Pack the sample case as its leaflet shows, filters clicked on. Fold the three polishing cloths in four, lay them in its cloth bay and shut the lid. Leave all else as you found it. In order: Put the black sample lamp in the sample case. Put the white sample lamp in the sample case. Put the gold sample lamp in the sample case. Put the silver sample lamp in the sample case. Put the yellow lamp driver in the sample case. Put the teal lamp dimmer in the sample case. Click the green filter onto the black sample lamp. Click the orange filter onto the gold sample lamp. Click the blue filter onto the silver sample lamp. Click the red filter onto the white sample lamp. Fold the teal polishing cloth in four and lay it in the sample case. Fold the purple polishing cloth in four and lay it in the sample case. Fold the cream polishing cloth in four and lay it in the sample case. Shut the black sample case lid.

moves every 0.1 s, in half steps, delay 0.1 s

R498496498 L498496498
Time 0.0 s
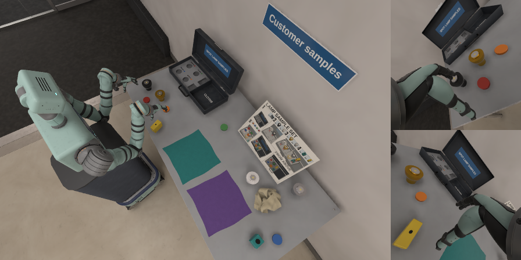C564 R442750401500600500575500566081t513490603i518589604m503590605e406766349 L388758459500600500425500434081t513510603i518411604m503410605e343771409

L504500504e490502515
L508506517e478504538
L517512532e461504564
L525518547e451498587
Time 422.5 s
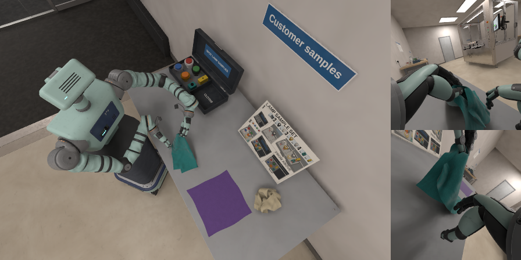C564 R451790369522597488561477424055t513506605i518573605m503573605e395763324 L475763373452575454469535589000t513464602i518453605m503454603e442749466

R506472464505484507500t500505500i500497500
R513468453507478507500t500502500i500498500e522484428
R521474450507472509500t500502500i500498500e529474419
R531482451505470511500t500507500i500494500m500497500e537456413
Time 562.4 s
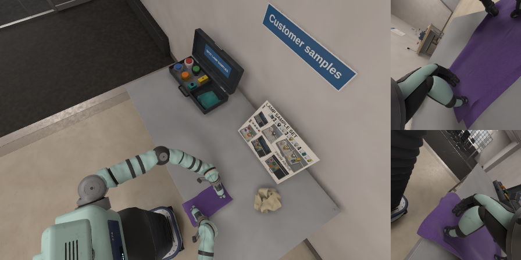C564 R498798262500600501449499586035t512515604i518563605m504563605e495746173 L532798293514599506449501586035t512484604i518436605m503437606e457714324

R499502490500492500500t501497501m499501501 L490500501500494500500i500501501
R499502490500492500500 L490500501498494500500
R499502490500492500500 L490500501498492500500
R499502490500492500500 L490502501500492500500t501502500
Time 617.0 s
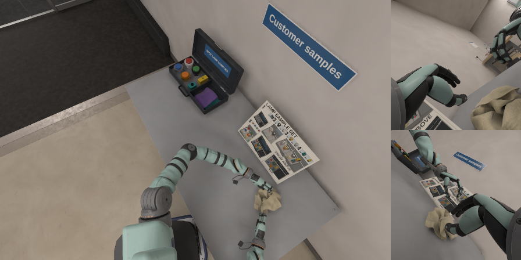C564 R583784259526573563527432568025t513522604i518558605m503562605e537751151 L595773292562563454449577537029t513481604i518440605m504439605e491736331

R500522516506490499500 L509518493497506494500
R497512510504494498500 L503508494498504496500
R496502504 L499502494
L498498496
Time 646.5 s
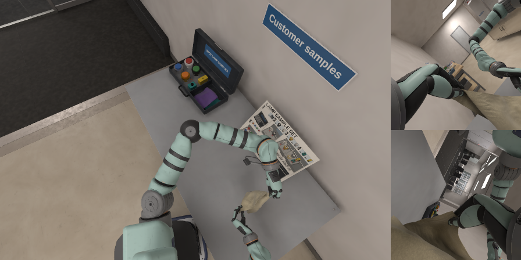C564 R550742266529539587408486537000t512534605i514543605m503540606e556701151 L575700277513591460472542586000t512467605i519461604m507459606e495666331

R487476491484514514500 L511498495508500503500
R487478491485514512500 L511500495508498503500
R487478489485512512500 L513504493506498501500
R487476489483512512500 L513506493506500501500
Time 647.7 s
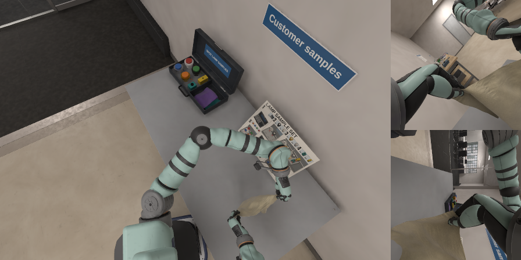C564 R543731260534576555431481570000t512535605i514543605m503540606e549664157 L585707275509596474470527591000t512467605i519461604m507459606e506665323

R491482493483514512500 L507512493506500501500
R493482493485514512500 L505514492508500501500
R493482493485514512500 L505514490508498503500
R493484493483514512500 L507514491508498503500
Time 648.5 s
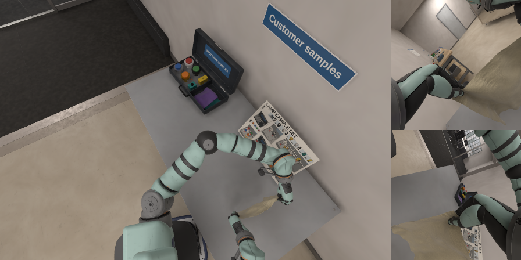C564 R541725256525593526451489587000t513535605i514543605m503540606e527639173 L588715273506598483468518593000t512467605i519461604m507459606e511666318

R497486492483514512500 L503516492508500503500
R497486492483514512500 L505516490506500501500
R499486494485512510500e464488532 L503516492506500501500
R499490494489510509500e482496520 L501514494506500501500
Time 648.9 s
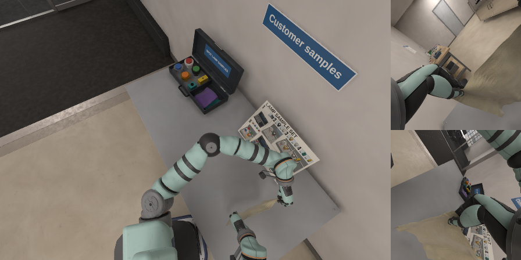C564 R541723255518598512462496592000t513535605i514544605m503540606e516633181 L589719272504599488467512594000t512467605i519461604m507459606e513666316

R501494494491508507500e491500513 L501510494
R500494496494506503500 L501504494502500500500
R498496498498502502500 L498500496
hold
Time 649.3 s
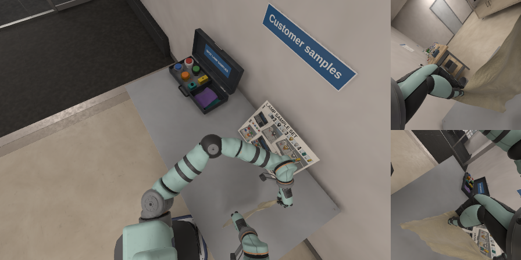C564 R541722254514599505467500594000t513535605i514544605m503540606e514633183 L590722272504599491467510594000t512467605i519461604m507459606e514667316

hold
hold
hold
hold
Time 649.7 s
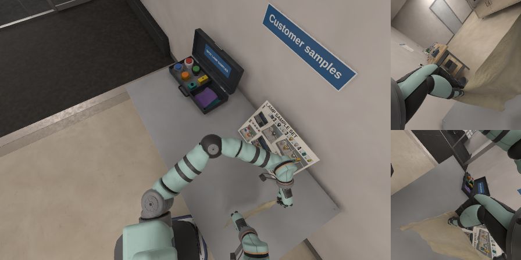C564 R541722254514599505466500594000t513535605i514544605m503540606e514633183 L590722272504599491467510594000t512467605i519461604m507459606e514667316

hold
hold
hold
hold
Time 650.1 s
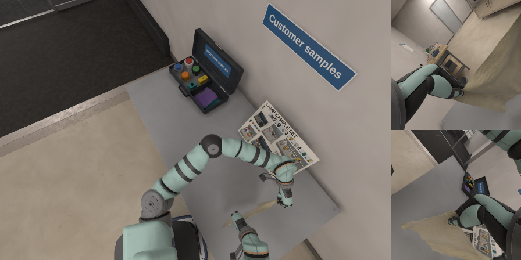C564 R541722254514599505466500594000t513535605i514544605m503540606e514633183 L590722272504599491467510594000t512467605i519461604m507459606e514667316

hold
hold
hold
hold
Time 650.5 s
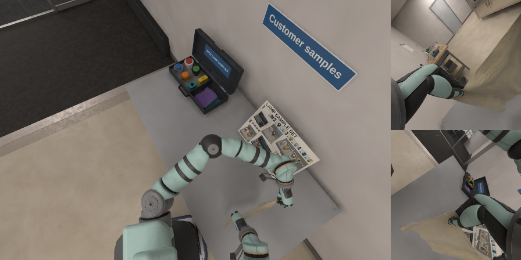C564 R541722254514599505466500594000t513535605i514544605m503540606e514633183 L590722272504599491467510594000t512467605i519461604m507459606e514667316

B498503501
B494509502
B489516504
L491494505500500500500 B484523506
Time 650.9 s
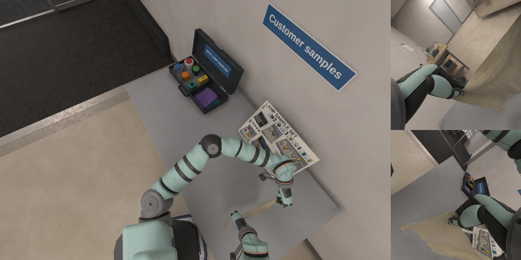C564 R540722256513599506466499594000t513535605i514544605m503540606e511633187 L588722274503600491467510594000t512467605i519461604m507459606e510666319

B479530507
R491496507 B475536508
B471540510
B468545512
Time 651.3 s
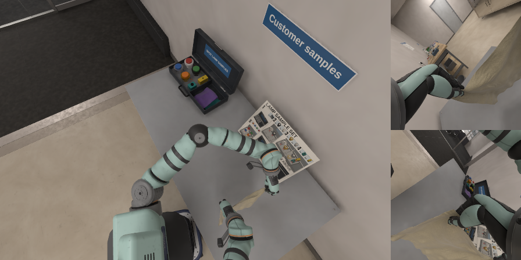C564 R525722270514599506464500593000t513535605i514544605m503540606e498633201 L574722289504600491465510593000t512467605i519461604m507459606e494666333

B465549513
B463552513
B461554513
B460556514
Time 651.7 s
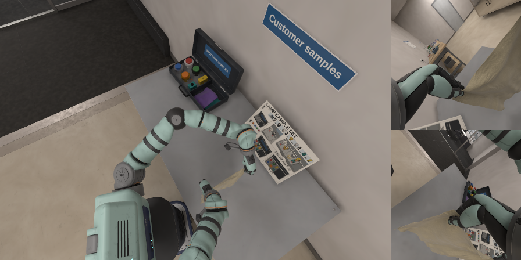C564 R504722292513599506460500592000t513535605i514544605m503540606e479633222 L552722313504600491461510592000t512467605i519461604m507459606e469666354

B460557515
B460557514
B461555514
B462553513
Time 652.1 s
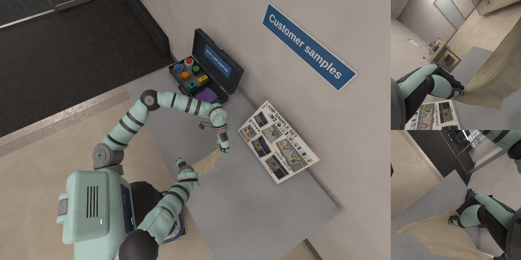C564 R478722316513599506456500590000t513535605i514544605m503540606e456633244 L525722339504600491457510590000t512467605i519461604m507459606e441666376

B464550513
B467547512
B470542511
B474537509
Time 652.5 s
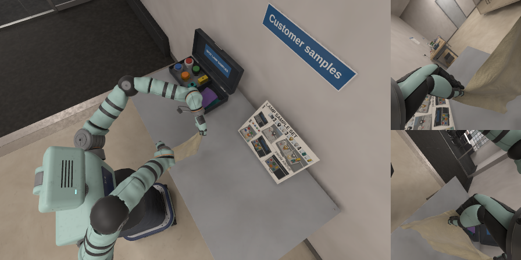C564 R455722335513599507453500588000t513535605i514544605m503540606e437633262 L501722360505600491454510588000t512467605i519461604m507459606e417666393

B478532508
B482526506
B487519504
L501498494 B492512503
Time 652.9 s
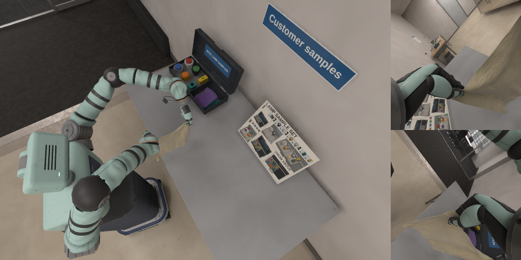C564 R441722346513599507451500587000t513535605i514544605m503540606e426633271 L486722372505599491452510587000t512467605i519461604m507459606e404667402

hold
hold
hold
hold
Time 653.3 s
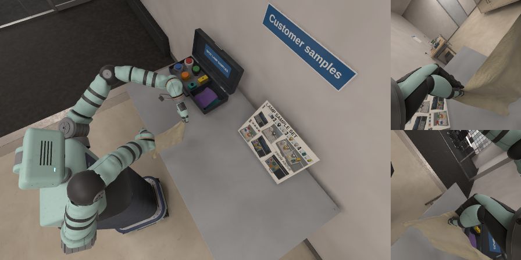C564 R440722347513599508451500587000t513535605i514544605m503540606e425633273 L485722373505600492451510587000t512467605i519461604m507459606e402667403

hold
hold
hold
hold
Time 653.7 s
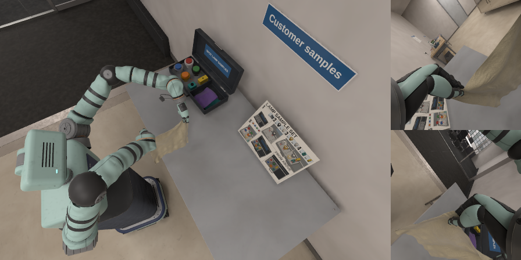C564 R439722348513599507450500587000t513535605i514544605m503540606e425633273 L484722374505600492451510587000t512467605i519461604m507459606e402666403

hold
hold
hold
hold
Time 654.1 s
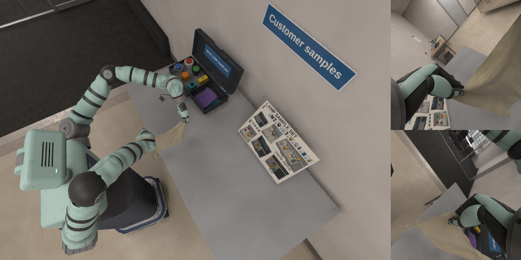C564 R440722347513599508451500587000t513535605i514544605m503540606e425633273 L485722373505600492451510587000t512467605i519461604m507459606e402667403

R496500498 L498498500
R500504496e516508500 L502504498498500502500
R504510496e524512497 L508510497497500506500
R507514495e524512499 L512514497497498508500
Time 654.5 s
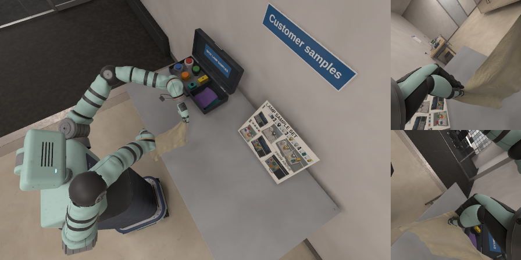C564 R439723348513599507451500587000t513535605i514544605m503540606e427634272 L485723374504599490451510587000t512467605i519461604m507459606e404668402

R507514495e520512500 L514514497497498508500
R502510496 L510510499497500506500
R500508496 L504506498498500504500
R498502496 L500502498
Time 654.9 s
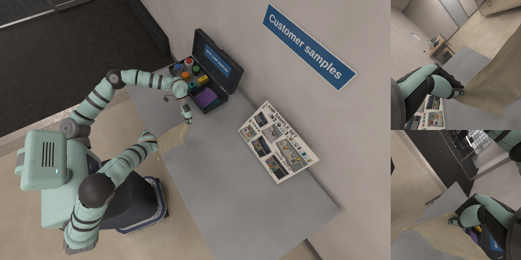C564 R441726347513599507451500587000t513535605i514544605m503540606e431636272 L488726374498599488450510586000t512467605i519461604m507459606e408671400

R498500496
hold
hold
hold
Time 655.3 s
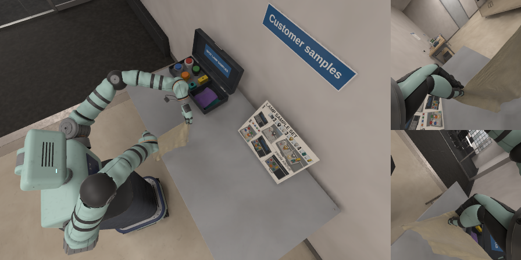C564 R441727347513599507450500587000t513535605i514544605m503540606e431636272 L488727374498599488450510586000t512467605i519461604m507459606e408672400

hold
hold
L498496498
hold
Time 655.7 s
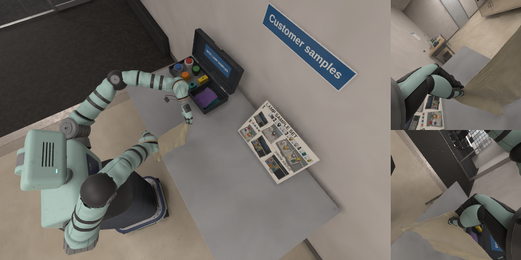C564 R441727347513599507450500587000t513535605i514544605m503540606e431636272 L488727374498599488450510586000t512467605i519461604m507459606e408672400

hold
hold
hold
hold
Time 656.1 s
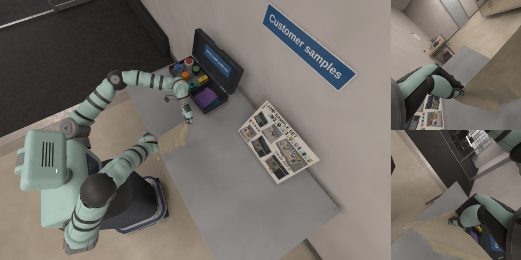C564 R441727347513599507450500587000t513535605i514544605m503540606e431636272 L488727374498599488450510586000t512467605i519461604m507459606e408672400

hold
hold
hold
hold
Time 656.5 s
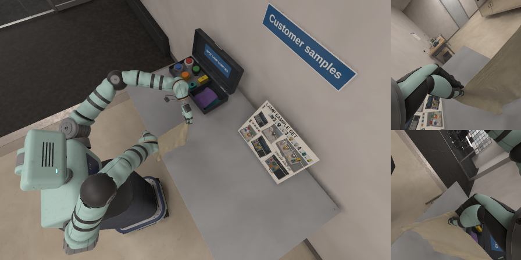C564 R441727347513599507450500587000t513535605i514544605m503540606e431636272 L488727374498599488450510586000t512467605i519461604m507459606e408672400

R496502498 L498498496502500500500
R496508500 L498498498506500501500
R496516498 L498502498508502501500
R496522496500500498500 L499508494510502501500
R503526488 L503518486510500503500
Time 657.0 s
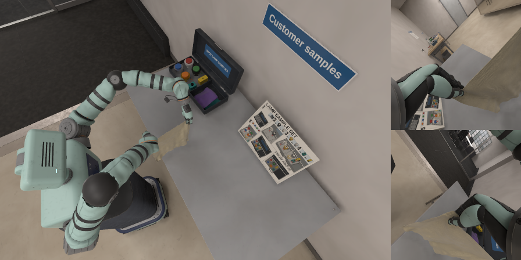C564 R441730347513599507450500587000t513535605i514544605m503540606e433638273 L488728374498600492451506587000t512467605i519461604m507459606e409671399

R506528481 L506524479510500503500
R511524475502500502500 L511524475508500503500
R513520471504500502500 L513520473506500503500
R513516469504500502500 L513516469504500502500
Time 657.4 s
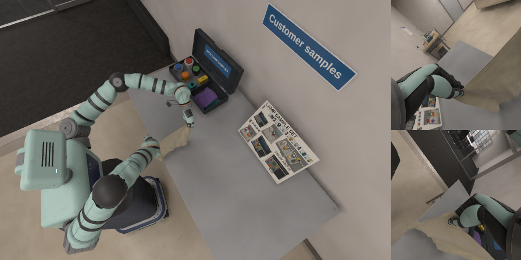C564 R443736344512599508451499587000t513535605i514544605m503540606e441642269 L490733370495600498451499587000t512467605i519461604m507459606e413672395

R513514469504500502500 L514512467504500502500
R514514467504498500500 L514512467506500501500
R514514467504498500500 L513514469504500500500
R513516469502500502500 L513516469504502500500
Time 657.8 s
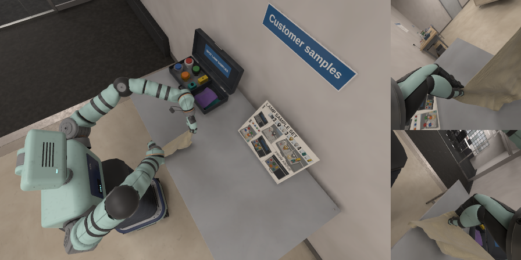C564 R446740337511599512450496586000t513535605i514544605m503540606e449646262 L494737364493600502451495587000t512467605i519461604m507459606e417674390

R513516471502500502500 L513516471
R511518471502500502500 L513516473502500502500
R511518473502500500500 L513516473504500502500
R513518473504500500500 L513518473504500500500
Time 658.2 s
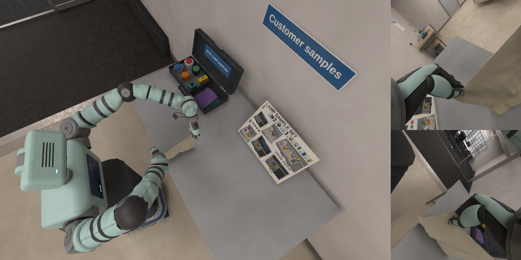C564 R450744331510599513450493586000t513535605i514543605m503540606e454650256 L497742358492600503451493587000t512467605i519461604m507459606e422678385

R513518471 L511518473
R511520473502500502500 L511520473502500500500
R511520475502500502500 L511520475504500500500
R511520475 L511520475502500500500
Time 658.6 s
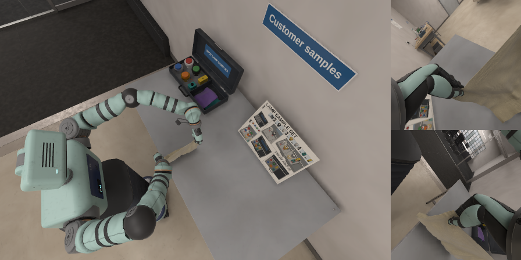C564 R453749326508598516450491586000t513535605i514543605m503540606e459655250 L500747352491599506451491587000t512467605i519461604m507459606e426682379

R511520475 L511520475
R511520475498500498500 L509520475498500498500
R510520477 L508518477
R508522477498500500500 L508520479498500498500
